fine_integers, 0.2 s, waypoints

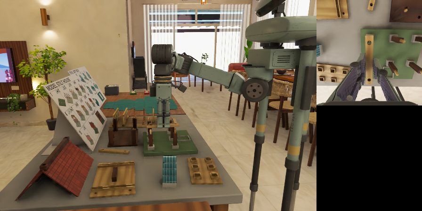R 669 194 120, 1 0 -100, 1 -100 0, 15. Base. Camera 742 996 384, -7 -97 -24, -100 7 -2
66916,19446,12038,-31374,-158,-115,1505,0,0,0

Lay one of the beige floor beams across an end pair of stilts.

66935,19421,11961,-31315,-26,-50,818,-20,12,-1
